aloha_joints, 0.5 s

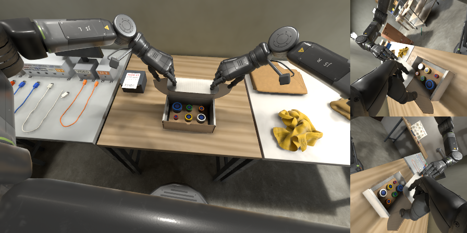R joints 79 41 -80 84 -61 65 100, 495 -110 1026, 20 18 -96, -34 93 10, 39, tips 15 10 124, 15 85 125, 6 44 74, -10 40 66, -21 39 59. L joints 98 40 -110 84 -39 54 88, 495 109 1026, 20 -18 -96, 35 93 -10, 37, tips 15 -12 124, 15 -84 125, 6 -44 73, -10 -39 64, -22 -40 57. Torso joints 370. Base. Head 8 57. Camera 64 10 1449, 54 8 -84, 14 -99 0
[1.707, 0.698, -1.914, 1.470, -0.680, 0.934, 1.533, 0.38, 0.015, -0.012, 0.124, 0.015, -0.084, 0.125, 0.006, -0.044, 0.073, -0.010, -0.039, 0.064, -0.022, -0.040, 0.057, 1.376, 0.721, -1.398, 1.467, -1.066, 1.140, 1.739, 0.40, 0.015, 0.010, 0.124, 0.015, 0.085, 0.125, 0.006, 0.044, 0.074, -0.010, 0.040, 0.066, -0.021, 0.039, 0.059, 0.370, 0.000, 0.000, 0.000, 0.142, 0.992]

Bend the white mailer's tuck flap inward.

[1.670, 0.714, -1.844, 1.338, -0.622, 1.166, 1.316, 0.32, 0.015, -0.015, 0.124, 0.015, -0.079, 0.125, 0.006, -0.044, 0.073, -0.010, -0.040, 0.066, -0.021, -0.039, 0.060, 1.374, 0.719, -1.343, 1.332, -0.969, 1.344, 1.483, 0.00, 0.017, 0.036, 0.118, 0.018, 0.059, 0.119, 0.006, 0.044, 0.071, -0.010, 0.040, 0.064, -0.021, 0.039, 0.057, 0.370, 0.000, 0.000, 0.000, 0.144, 0.991]
